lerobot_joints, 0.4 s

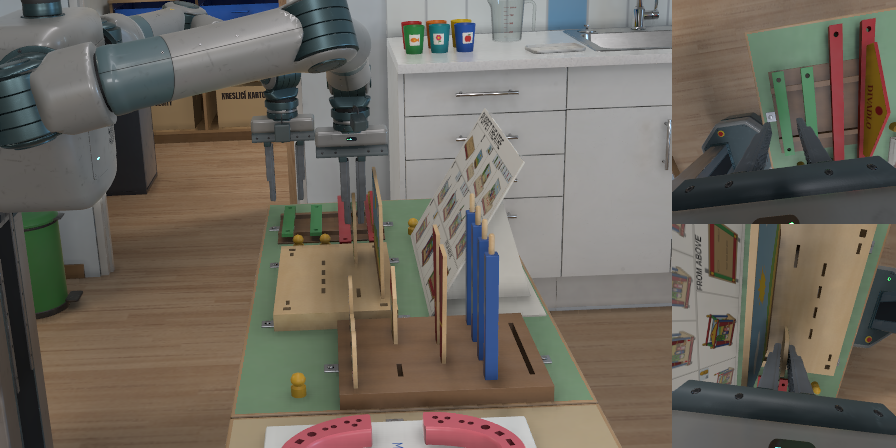R joints 102 -4 -112 88 -77 68 -3, 542 137 87, 0 0 -100, -100 1 0, 12. L joints 91 79 -105 132 80 -79 -37, 408 412 54, 0 0 -100, 100 0 0, 46. Torso joints 661. Base. Camera 501 -1658 660, 0 95 -31, 100 -2 -4
{"right_j1.pos": 101.8, "right_j2.pos": -4.2, "right_j3.pos": -112.2, "right_j4.pos": 87.7, "right_j5.pos": -76.6, "right_j6.pos": 67.9, "right_j7.pos": -2.6, "right_grip.pos": 9, "left_j1.pos": 90.7, "left_j2.pos": 79.1, "left_j3.pos": -105.2, "left_j4.pos": 131.6, "left_j5.pos": 80.0, "left_j6.pos": -79.1, "left_j7.pos": -36.7, "left_grip.pos": 36, "t1.pos": 660.7, "forward.pos": 0.0, "left.pos": 0.0, "turn_left.pos": 0.0}

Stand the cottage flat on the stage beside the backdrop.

{"right_j1.pos": 103.2, "right_j2.pos": -3.9, "right_j3.pos": -111.7, "right_j4.pos": 88.1, "right_j5.pos": -75.4, "right_j6.pos": 68.4, "right_j7.pos": -2.9, "right_grip.pos": 9, "left_j1.pos": 90.7, "left_j2.pos": 79.1, "left_j3.pos": -105.2, "left_j4.pos": 131.7, "left_j5.pos": 80.0, "left_j6.pos": -79.1, "left_j7.pos": -36.7, "left_grip.pos": 36, "t1.pos": 660.5, "forward.pos": -0.1, "left.pos": -0.1, "turn_left.pos": 0.0}
